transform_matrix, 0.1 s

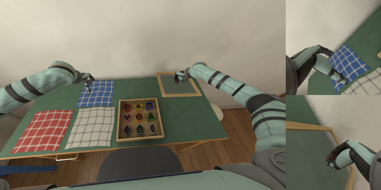R 589 -303 898, 1 0 -100, 94 34 1, 11, tips 13 26 104, 17 50 106, 2 49 105. L 501 251 998, 0 0 -100, -100 0 0, 81, tips 13 10 103, 18 -89 104, 3 -90 105. Base. Head -5 50. Camera 106 -7 1422, 59 -6 -81, -9 -100 1
right matrix: -0.344 0.939 0.008 0.589 0.939 0.344 -0.003 -0.303 -0.006 0.006 -1.000 0.898; gripper: 0.011; thumb: 0.013 0.026 0.104; index: 0.017 0.050 0.106; middle: 0.002 0.049 0.105
left matrix: 0.001 -1.000 -0.005 0.501 -1.000 -0.001 -0.002 0.251 0.002 0.005 -1.000 0.998; gripper: 0.081; thumb: 0.013 0.010 0.103; index: 0.018 -0.089 0.104; middle: 0.003 -0.090 0.105
base: 0.000 0.000 0.000
head: -0.088 0.872

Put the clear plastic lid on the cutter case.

right matrix: -0.344 0.939 0.024 0.574 0.939 0.344 -0.013 -0.288 -0.021 0.018 -1.000 0.900; gripper: 0.000; thumb: 0.014 0.046 0.097; index: 0.017 0.035 0.100; middle: 0.003 0.040 0.102
left matrix: 0.001 -1.000 -0.004 0.501 -1.000 -0.001 -0.003 0.251 0.003 0.004 -1.000 0.998
